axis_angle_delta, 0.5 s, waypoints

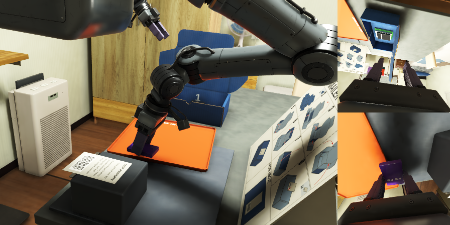R 146 -138 993, -2 31 -95, -100 -9 -1, 49. L 667 81 1215, 9 -70 -71, 99 13 0, 55. Base. Camera -491 -507 1403, 84 39 -38, 44 -89 7

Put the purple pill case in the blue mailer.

right position: 17.8 -0.2 3.2; rotation: -0.04 0.02 -1.00 23.7; gripper: 4.4
left position: 0.3 -1.9 -1.9; rotation: 0.51 0.86 -0.07 0.5
base: 0.0 0.0 0.0
